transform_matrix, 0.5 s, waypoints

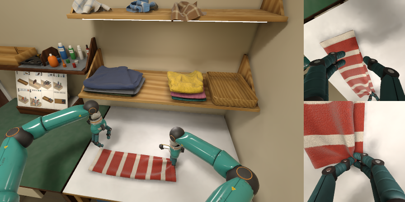R 544 -250 807, 5 0 -100, 100 0 5, 0, tips 0 -8 146, 12 5 147, -12 4 147. L 562 147 897, -4 -10 -99, 91 -42 0, 43, tips 0 30 146, 12 -30 146, -12 -29 146. Base. Camera 38 -206 1601, 79 12 -60, 14 -99 -1
right matrix: 0.004 0.999 0.048 0.544 1.000 -0.004 0.002 -0.250 0.003 0.048 -0.999 0.807; gripper: 0.000; thumb: 0.000 -0.008 0.146; index: 0.012 0.005 0.147; middle: -0.012 0.004 0.147
left matrix: 0.415 0.909 -0.040 0.562 0.904 -0.416 -0.095 0.147 -0.103 0.004 -0.995 0.897; gripper: 0.043; thumb: 0.000 0.030 0.146; index: 0.012 -0.030 0.146; middle: -0.012 -0.029 0.146
base: 0.000 0.000 0.000

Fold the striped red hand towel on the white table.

right matrix: 0.003 0.999 -0.041 0.542 1.000 -0.003 -0.003 -0.251 -0.003 -0.041 -0.999 0.820; thumb: 0.000 0.022 0.127; index: 0.012 -0.018 0.134; middle: -0.012 -0.018 0.134
left matrix: 0.414 0.909 -0.040 0.562 0.904 -0.416 -0.096 0.147 -0.103 0.004 -0.995 0.896; gripper: 0.042; index: 0.012 -0.029 0.146
